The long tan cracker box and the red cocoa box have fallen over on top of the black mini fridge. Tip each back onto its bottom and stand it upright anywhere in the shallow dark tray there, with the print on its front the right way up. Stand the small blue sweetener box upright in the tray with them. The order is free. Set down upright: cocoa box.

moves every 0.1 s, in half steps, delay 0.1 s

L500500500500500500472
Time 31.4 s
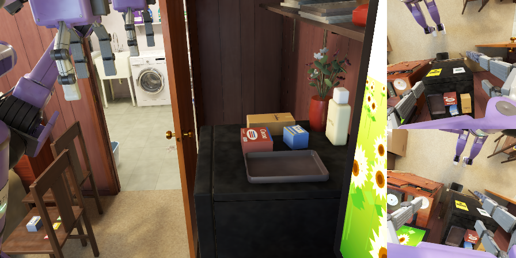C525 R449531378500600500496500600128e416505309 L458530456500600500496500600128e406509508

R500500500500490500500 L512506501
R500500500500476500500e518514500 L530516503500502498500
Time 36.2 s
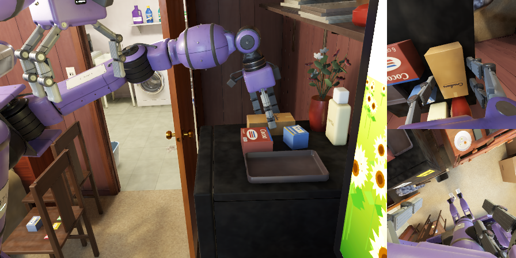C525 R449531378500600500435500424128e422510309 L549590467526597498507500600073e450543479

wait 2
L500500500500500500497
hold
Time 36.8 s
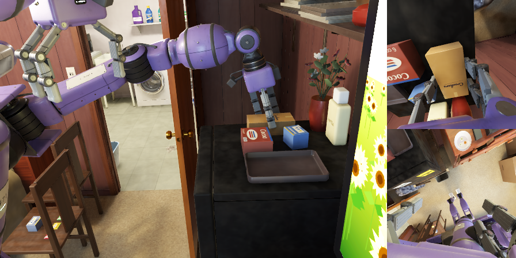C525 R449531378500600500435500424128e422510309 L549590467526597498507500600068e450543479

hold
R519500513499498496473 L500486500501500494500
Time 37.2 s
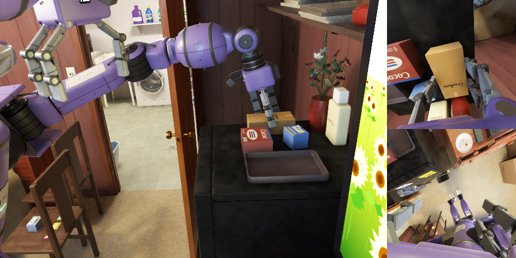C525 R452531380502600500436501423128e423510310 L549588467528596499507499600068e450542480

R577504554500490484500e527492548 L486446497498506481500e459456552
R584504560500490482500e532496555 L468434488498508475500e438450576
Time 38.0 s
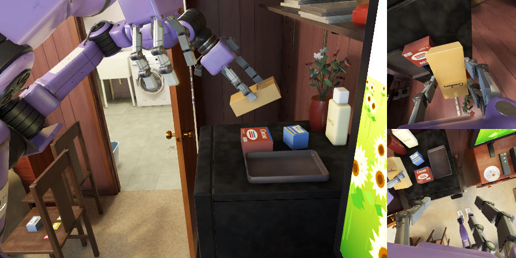C525 R489532406526596502451516414101e437509335 L532563460566574492519494598068e423526509

R593506560501490480500e523512565 L472478471499510469500
R592504562501490480500e519510566 L478476470498510467500
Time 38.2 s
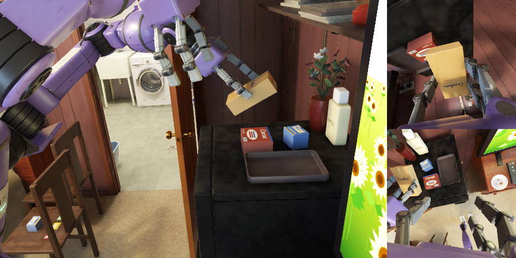C525 R499533412532595504455519413101e439510342 L529561457575566489522492597068e417526514

R590504561501490480500 L478482470498512467500
R585502558501490480500 L480484472500512467500
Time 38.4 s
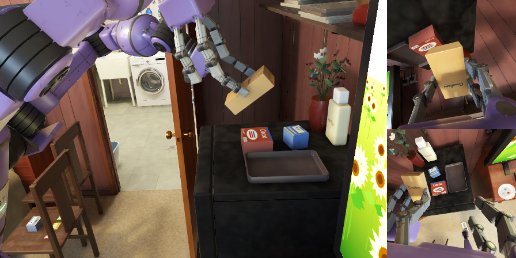C525 R509533419538592505460522411101e442511350 L527558453582555486524489596068e413527517

R576506551500490482500 L482486471500512467500
R560504539501494486500 L487486470500510467500
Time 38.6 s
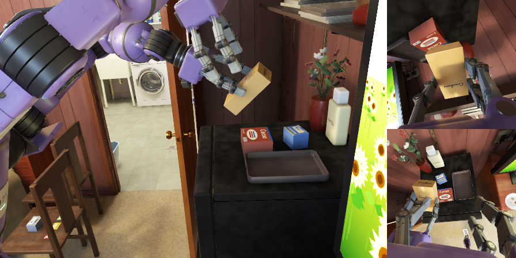C525 R518534425544590507465524410101e444513358 L524556450588544482527486595068e411529520

R542500529503496488500 L493494469500510467500
R523498516 L504504468498512465500
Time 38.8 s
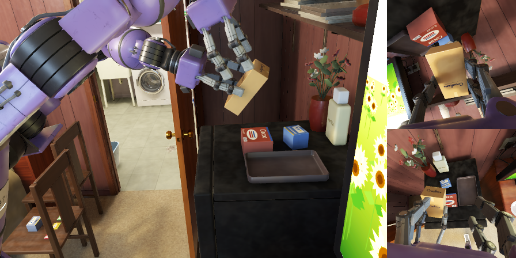C525 R524534429547588508468526409101e445516365 L523555447592533479528482594068e410532522

L511514470498512465500
L517520471500510467500
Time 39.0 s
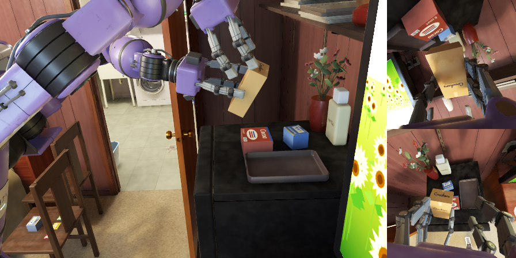C525 R526534430549587509469527409101e445516367 L524556444595520474530479593068e411536524

L519520474501508471500
L515516479499506477500
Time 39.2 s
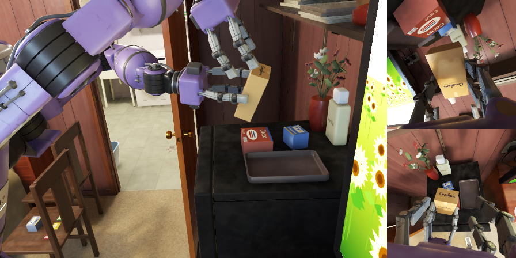C525 R526534430549587509469527409101e445516367 L526559440595509471531476592068e414541524

L510510484500506484500
L506506493
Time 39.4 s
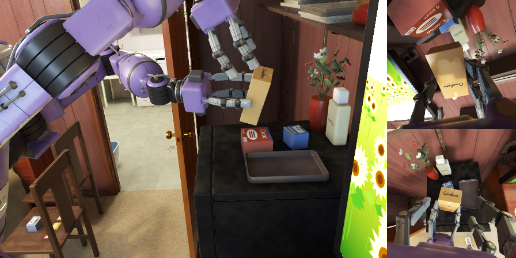C525 R526534430549587509469527409101e445516367 L528561438595501468531473591068e417546524

hold
L498498500500500498500
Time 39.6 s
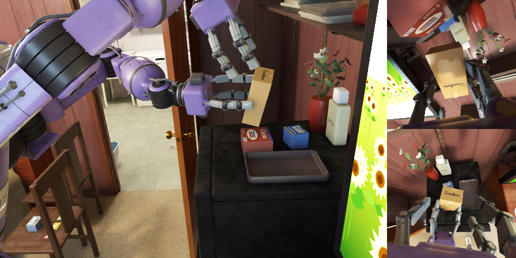C525 R526534430549587509469528409101e445516367 L528561438595499468531473591068e418548523

hold
L500500500
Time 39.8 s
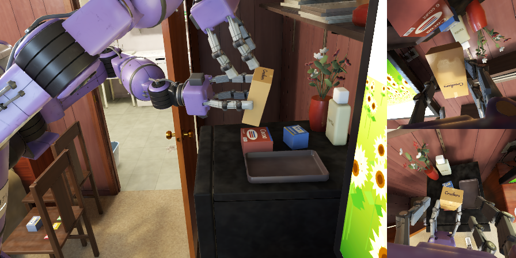C525 R526534430549586509469528409101e445516367 L528561438595499467531472591068e418548524

R502504500
R510520502
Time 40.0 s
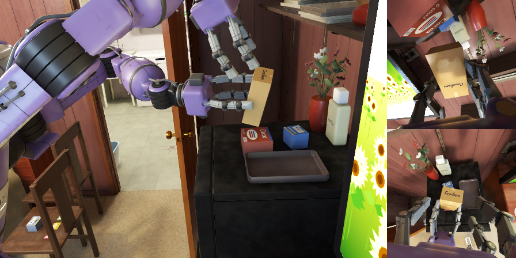C525 R526534430549587509469528409101e445516367 L528561438595499468531472591068e418548524

R519538505
R526544504
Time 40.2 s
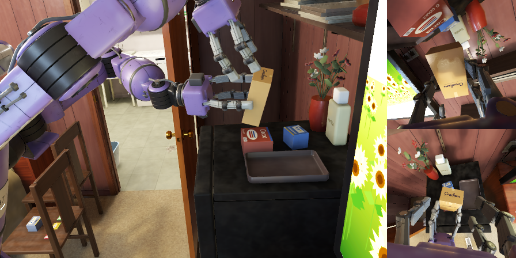C525 R527537431549587509469527409101e446517367 L528561438595499468531472591068e418548524

R526540504e510518502
R520534503e506512501
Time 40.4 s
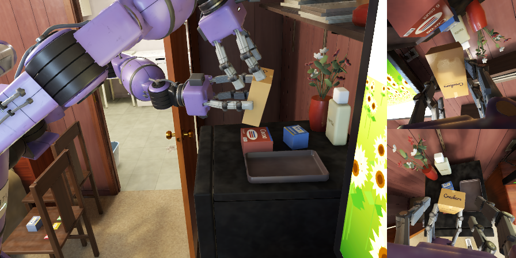C525 R531542431549587509469527409101e448520367 L528561438595499468531472591068e418548524

R512524503
R508516502
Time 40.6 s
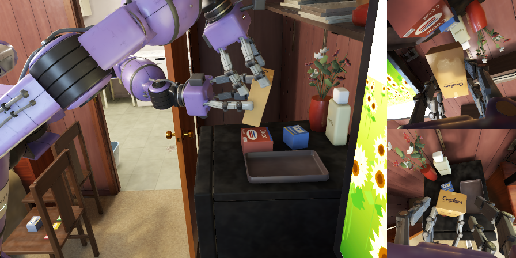C525 R533546431549587509469527409101e448521368 L528561438595499468531472591068e419548524

R508514502
hold
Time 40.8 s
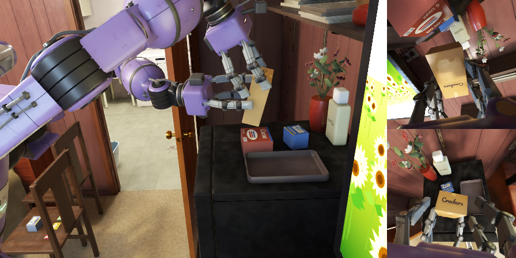C525 R533547432549587509469527409101e449522368 L528561438595499468531472591068e418548524

hold
R498500500500500500464
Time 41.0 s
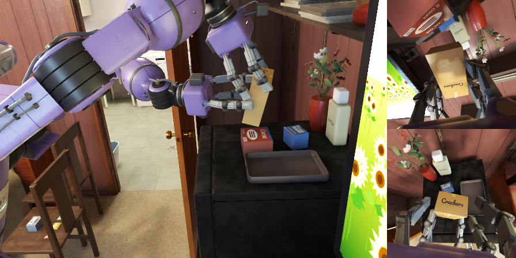C525 R534548432549587509469527409101e449523368 L528561438595499468531472591068e418548524

R498500500
R500500500
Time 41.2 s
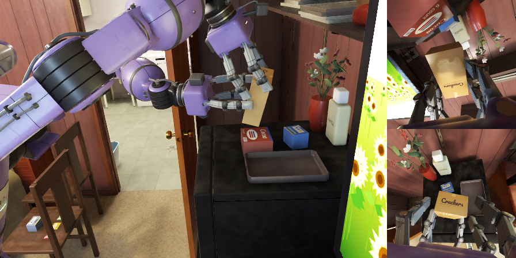C525 R534548432549587509469527409101e449523368 L528561438595499468531472591068e418548524

hold
hold
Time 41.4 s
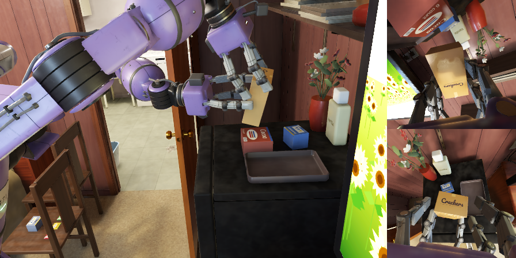C525 R534548432549587509469527409095e449523368 L528561438595499468531472591068e418548524

hold
hold
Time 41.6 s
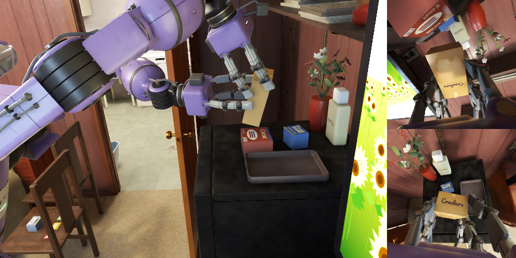C525 R534548432549587509469528409067e449523368 L528561438595499467531472591068e418548524

hold
L500498500500500500526
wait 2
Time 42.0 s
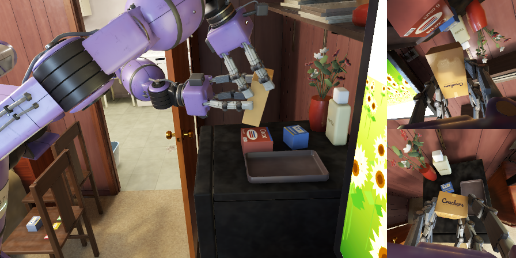C525 R534548432549587509469528409067e449523368 L528561438595499467531472591068e418548524

hold
hold
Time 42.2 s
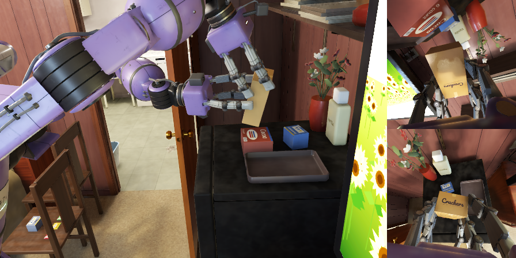C525 R534548432549587509469527409067e449523368 L528561438595499467531472591073e418548524

hold
R500498498 L498502501
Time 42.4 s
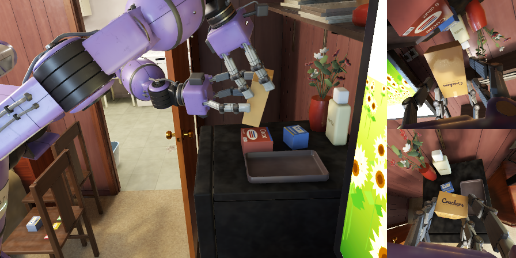C525 R534549432549587509469527409068e449523368 L528561438595499467531472591094e418548524

R509504488495496497500 L485502504e488492505
R521510474489492493500 L469500509
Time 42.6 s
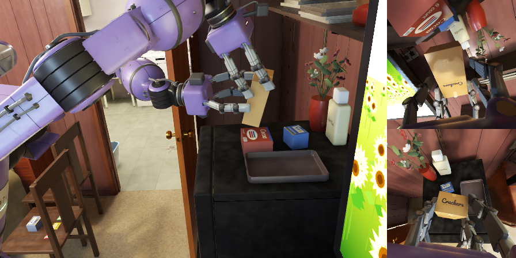C525 R534548432549587509469527409068e449523368 L528561438595499467531472591094e418548524

R533516459484488490500 L453498515
R542524446479484487500 L443504521
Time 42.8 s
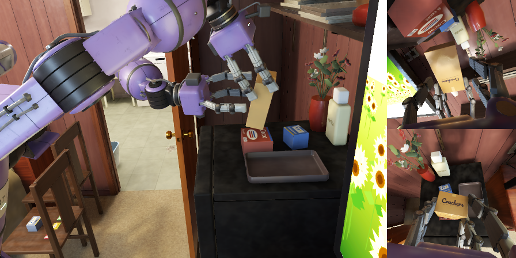C525 R536550429551586507472524407068e450523366 L525561439595499467531472591094e416547525

R547526442477484486500 L443500521
R551524442477484486500 L448500518
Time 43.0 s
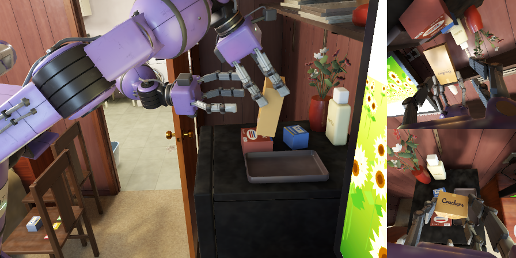C525 R541552423555584503479517404068e451525363 L518561441595499468531472591094e411547528

R554528447477484486500 L457500514
R554530456481486487500 L469500511
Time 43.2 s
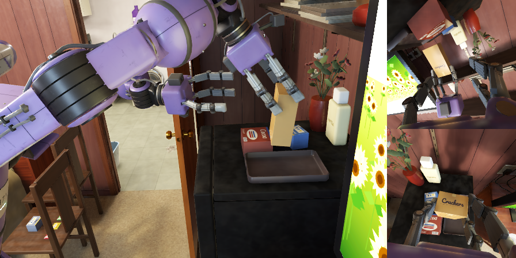C525 R547555417559581499486509401068e452527360 L512561443595499468531472591094e405547531

R545526474489492493500 L484500506
R536520488 L496500501
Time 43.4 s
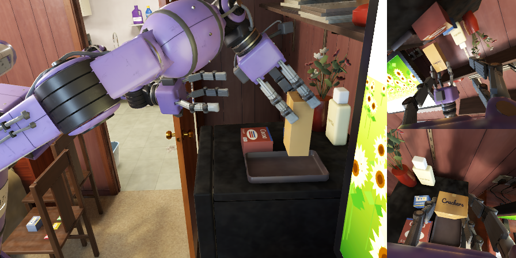C525 R553559412563577496492502400068e454529358 L508561444595499468531472591094e402547532

R519510498
R506502501
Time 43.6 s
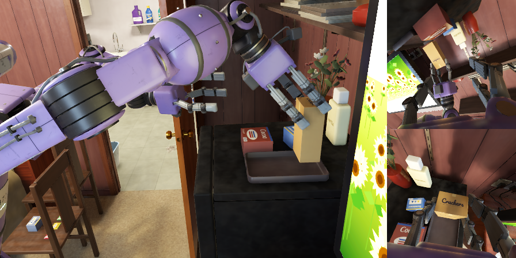C525 R557561410564577496493500400068e455532360 L508561445595499468531472591094e401547532

R498496501500500498500
hold
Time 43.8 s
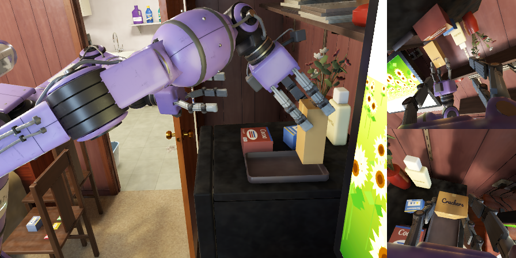C525 R558562410564577496493500400068e455533360 L508561445595499468531472591094e402547532

hold
R500514500e499500494
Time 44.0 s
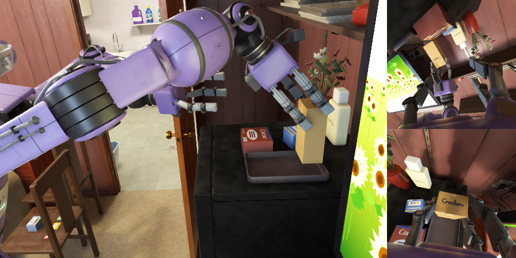C525 R557562410564577496493501400068e455532360 L508561444595499467531472591094e402547532

R500528502499500498500e502502490
R500530500e503506488
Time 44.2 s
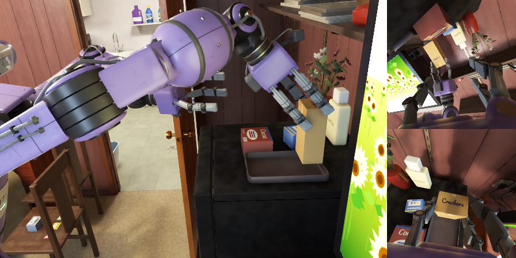C525 R558563410564577496493501400068e455532359 L508561445595499467531472591094e402547532

R500522500e500504490
R498518500 Le501492496
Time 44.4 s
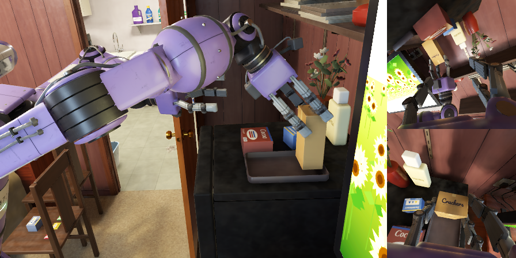C525 R558566410565576496493500400068e455533358 L508561445595499467531472591094e401547532

R498514500
R500506500
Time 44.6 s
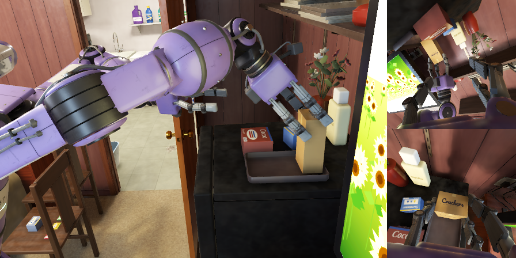C525 R558569410565576495493500400068e455534357 L508561445595499468531472591094e401547532

hold
hold
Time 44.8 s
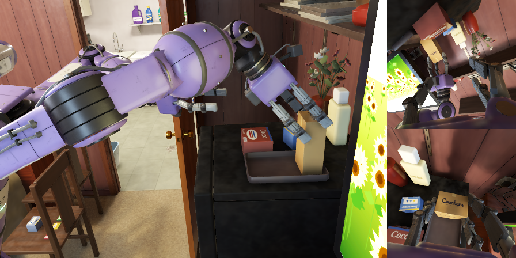C525 R558569410565576496493500400068e455534357 L508561444595499467531472591094e401546532

R500502502500500500512
hold
hold
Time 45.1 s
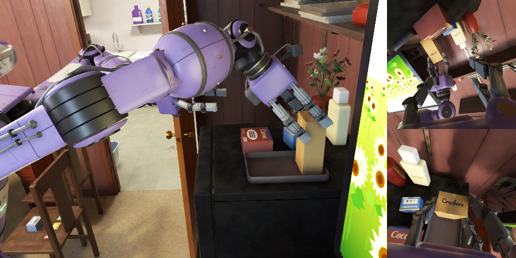C525 R558569410565576496493500400068e455534357 L508561445595499467531472591094e401546532

R500500500
hold
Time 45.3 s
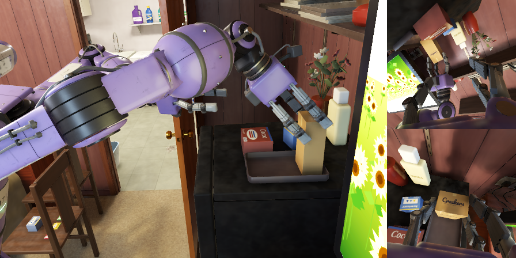C525 R558570410565576496493500400080e455534357 L508561444595499467531472591094e401546532

hold
R498498500 L500500500500500500497
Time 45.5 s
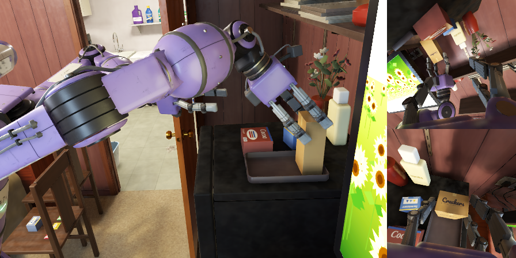C525 R558570410565576496493500400080e455534357 L508561445595499467531472591094e401546532

R491490502 L510504500498496508500
R481478502 L521508499496492516500
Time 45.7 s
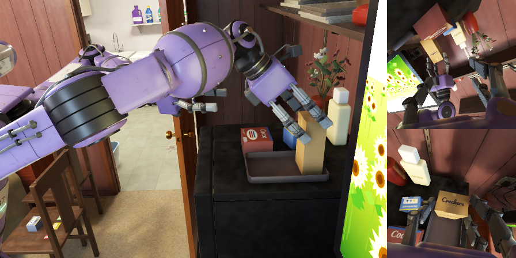C525 R557569410565576496493500400080e455534357 L508561444595499467531472591094e401546532

R469464499 L532510495497488522500
R458458494 L540514495497484528500
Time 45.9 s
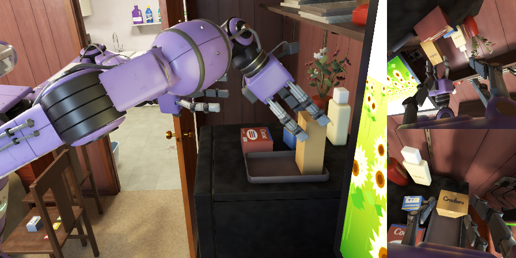C525 R555567411565576496493500400080e455532356 L510562445595504470530475592091e404545531

R440454483 L544516496495482530500
R426456467 L546518497494482532500
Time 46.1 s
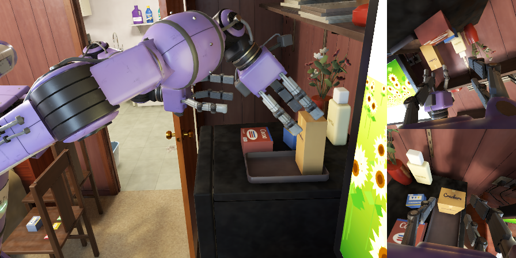C525 R551562410565576496493500400080e453529353 L515564444596514476527480594091e408543528

R417466453e465462417 L545518494496482532500
R416478440e460468410 L543516494496482532500
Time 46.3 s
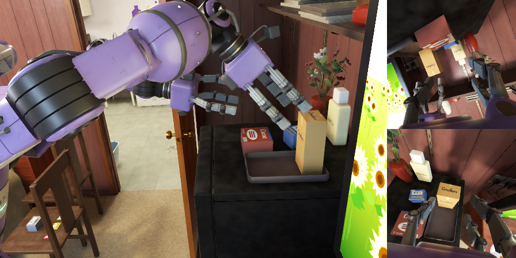C525 R543557407566575496493500400080e450525345 L520566444595525482522485596091e414540524

R415488434e458478410 L545516494496482534500
R417492434e456486411 L546516497494482534500
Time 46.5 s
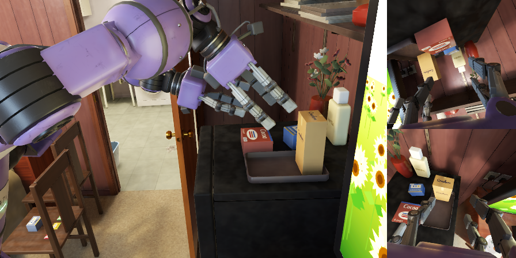C525 R533555401566575496493500400080e446521335 L525568443592536488517489598091e419537519

R418494433e454492417 L544520496494482532500
R420490433e450494420 L544516496494482532500
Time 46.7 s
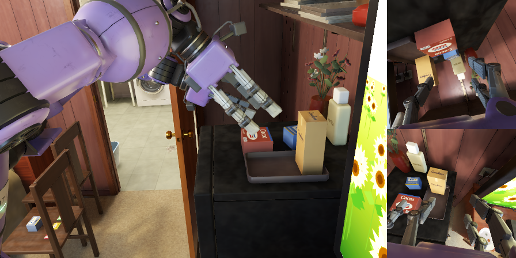C525 R524554393566575496493500400080e441519324 L530570443588548493512493599091e424535513

R418492433e447498423 L542516496496482532500e546482437
R418492433e446502427 L542516496496482532500e547486433
